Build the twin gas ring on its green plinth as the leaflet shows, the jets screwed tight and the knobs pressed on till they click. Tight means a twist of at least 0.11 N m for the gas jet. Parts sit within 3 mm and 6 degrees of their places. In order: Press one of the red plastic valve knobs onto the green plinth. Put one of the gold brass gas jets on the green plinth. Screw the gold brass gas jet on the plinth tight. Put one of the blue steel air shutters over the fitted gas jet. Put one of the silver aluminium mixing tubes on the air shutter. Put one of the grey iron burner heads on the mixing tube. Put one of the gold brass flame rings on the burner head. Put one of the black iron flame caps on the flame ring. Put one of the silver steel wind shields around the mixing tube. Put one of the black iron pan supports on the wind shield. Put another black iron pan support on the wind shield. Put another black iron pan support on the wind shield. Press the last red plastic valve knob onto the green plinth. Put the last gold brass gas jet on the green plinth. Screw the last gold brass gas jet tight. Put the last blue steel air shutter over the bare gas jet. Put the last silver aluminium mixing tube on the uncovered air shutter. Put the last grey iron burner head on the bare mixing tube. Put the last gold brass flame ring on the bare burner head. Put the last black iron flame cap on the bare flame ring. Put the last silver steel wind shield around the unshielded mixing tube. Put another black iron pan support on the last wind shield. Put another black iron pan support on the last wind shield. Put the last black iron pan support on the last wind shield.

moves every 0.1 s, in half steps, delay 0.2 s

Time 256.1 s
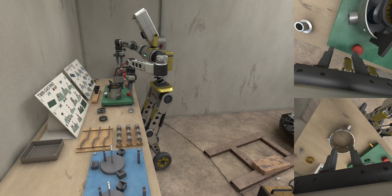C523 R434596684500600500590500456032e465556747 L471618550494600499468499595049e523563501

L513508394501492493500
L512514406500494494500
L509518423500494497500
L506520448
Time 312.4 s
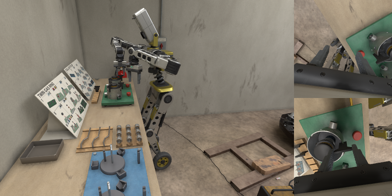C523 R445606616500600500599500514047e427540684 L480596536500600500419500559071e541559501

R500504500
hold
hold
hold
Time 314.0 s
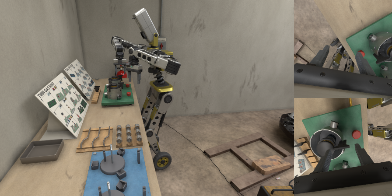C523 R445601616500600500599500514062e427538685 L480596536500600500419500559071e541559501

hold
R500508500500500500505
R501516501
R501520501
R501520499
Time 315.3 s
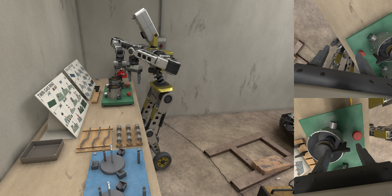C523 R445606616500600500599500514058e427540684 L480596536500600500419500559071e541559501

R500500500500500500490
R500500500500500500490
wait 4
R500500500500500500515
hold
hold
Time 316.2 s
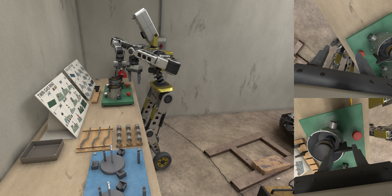C523 R445606616500600500599500514060e427540684 L480596536500600500419500559071e541559501

hold
R500498500
R500492500
R500484500
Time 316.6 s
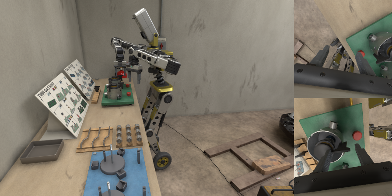C523 R445606616500600500599500514062e427540684 L480596536500600500419500559071e541559501

R500476500
R500478500
R500488500
hold
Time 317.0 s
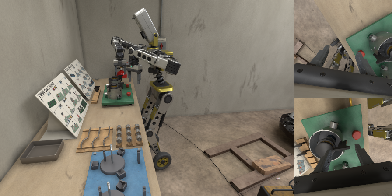C523 R445602616500600500599500514062e427539685 L480596536500600500419500559071e541559501

hold
R500506500500500500505
R500514500
R500520500
R500520500
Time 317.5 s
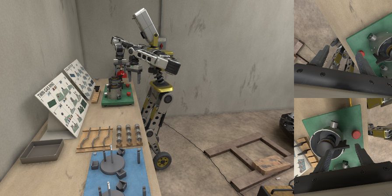C523 R445602616500600500599500514066e427538685 L480596536500600500419500559071e541559501

R500514500
R500508500
R500504500
hold
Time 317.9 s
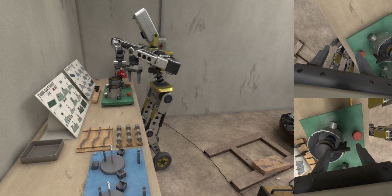C523 R445605616500600500599500514067e427540685 L480596536500600500419500559071e541559501

R500500500500500500460
R500500500500500500460
R500500500500500500460
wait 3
R501500501500500500460
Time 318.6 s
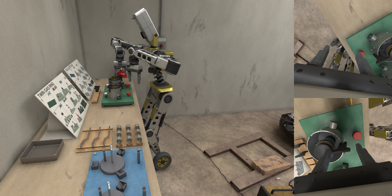C523 R445606616500600500599500514067e426540684 L480596536500600500419500559071e541559501

R500500500500500500490
R500500500500500500490
R500500500500500500490
hold
hold
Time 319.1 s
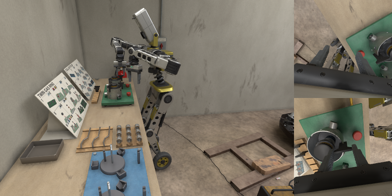C523 R445606616500600500599500514047e426540684 L480596536500600500419500559071e541559501

hold
hold
R500500500500500500515
hold
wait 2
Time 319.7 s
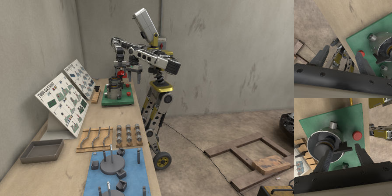C523 R445606616500600500599500514062e426540685 L480596536500600500419500559071e541559501

R500498500
R500492500e504488498
R500484500
R500476500
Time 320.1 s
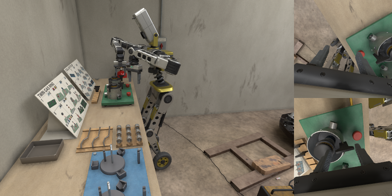C523 R445606616500600500599500514062e426540685 L480596536500600500419500559071e541559501

R500478500
R500488500
hold
hold
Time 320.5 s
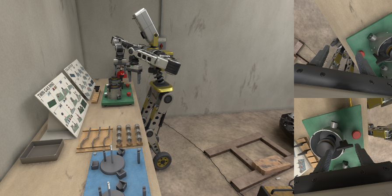C523 R445601616500600500599500514062e427537685 L480596536500600500419500559071e541559501

hold
R500508500500500500505
R500514500
R500518500
R500520500
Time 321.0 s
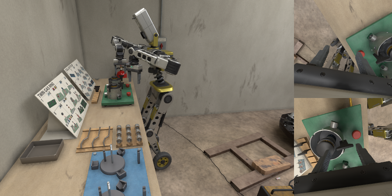C523 R445602616500600500599500514067e427537685 L480596536500600500419500559071e541559501

R500516500
R500510500
hold
hold
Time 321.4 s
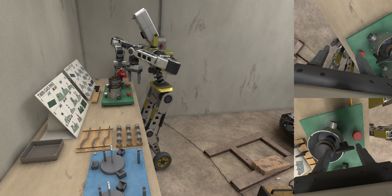C523 R445606616500600500599500514067e427539684 L480596536500600500419500559071e541559501

R500500500500500500460
R500500500500500500460
R500500500500500500460
R500500500500500500490
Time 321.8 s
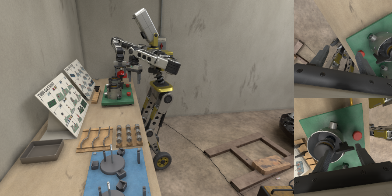C523 R445606616500600500599500514049e427540684 L480596536500600500419500559071e541559501

R500500500500500500490
R500500500500500500490
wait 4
R500500500500500500515
hold
hold
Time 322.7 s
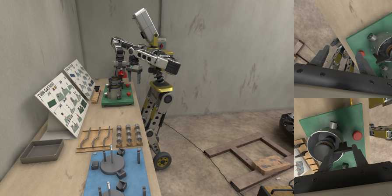C523 R445606616500600500599500514047e427540684 L480596536500600500419500559071e541559501

hold
R500496500
R500492500
R500484500
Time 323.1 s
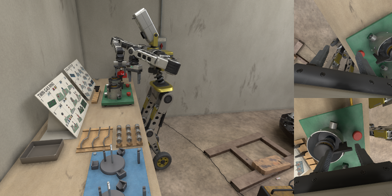C523 R445606616500600500599500514062e427540684 L480596536500600500419500559071e541559501

R500476500
R500478500
R500488500
hold
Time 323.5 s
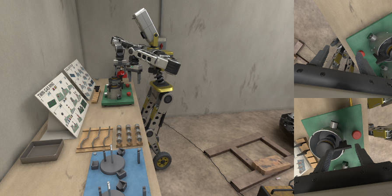C523 R445602616500600500599500514062e427538685 L480596536500600500419500559071e541559501

hold
hold
R490492496
R474484492
R451486484
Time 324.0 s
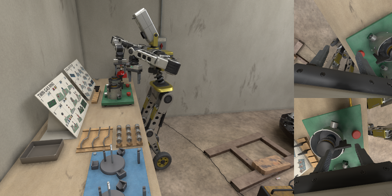C523 R445601616500600500599500514062e427537685 L480596536500600500419500559071e541559501

R433496478
R416506473
R404510470500502500500
R401514467
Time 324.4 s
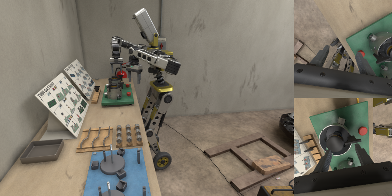C523 R436599612500600500599500514062e427538684 L480596536500600499419500559071e541559501

R401520467
R404528467e499520455
R407536470
R419548473
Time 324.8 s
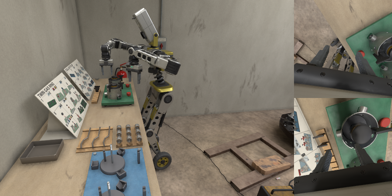C523 R415602606501600500599499513062e426543677 L480596536500600499419500559071e541559501

R430558478
R450560483
R470556488
R486546495
